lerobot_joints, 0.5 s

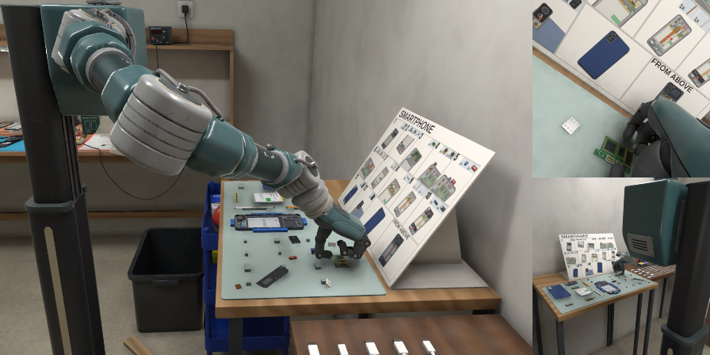R joints 66 61 -98 106 31 -44 74, 533 -224 858, 1 6 -100, 100 0 1, 19, tips 17 23 106, 17 71 107, 6 43 75, -10 41 66, -22 39 60. Torso joints 766. Base. Camera 308 -979 1306, 9 94 -33, 100 -8 2
{"j1.pos": 66.3, "j2.pos": 61.3, "j3.pos": -98.5, "j4.pos": 105.8, "j5.pos": 30.8, "j6.pos": -44.5, "j7.pos": 74.1, "grip.pos": 19, "thumb_x.pos": 16.6, "thumb_y.pos": 23.3, "thumb_z.pos": 106.5, "index_x.pos": 17.1, "index_y.pos": 70.6, "index_z.pos": 107.1, "middle_x.pos": 6.5, "middle_y.pos": 43.4, "middle_z.pos": 74.7, "ring_x.pos": -10.0, "ring_y.pos": 40.5, "ring_z.pos": 66.2, "little_x.pos": -21.5, "little_y.pos": 39.2, "little_z.pos": 59.6, "t1.pos": 765.9, "forward.pos": 0.0, "left.pos": 0.0, "turn_left.pos": 0.0}

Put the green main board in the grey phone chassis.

{"j1.pos": 65.2, "j2.pos": 60.7, "j3.pos": -98.6, "j4.pos": 104.9, "j5.pos": 29.5, "j6.pos": -43.8, "j7.pos": 74.2, "grip.pos": 20, "thumb_x.pos": 16.5, "thumb_y.pos": 23.3, "thumb_z.pos": 106.1, "index_x.pos": 17.1, "index_y.pos": 70.5, "index_z.pos": 107.2, "middle_x.pos": 6.5, "middle_y.pos": 43.4, "middle_z.pos": 74.8, "ring_x.pos": -10.0, "ring_y.pos": 40.8, "ring_z.pos": 65.9, "little_x.pos": -21.0, "little_y.pos": 39.7, "little_z.pos": 59.8, "t1.pos": 765.9, "forward.pos": -0.1, "left.pos": -0.1, "turn_left.pos": 0.0}
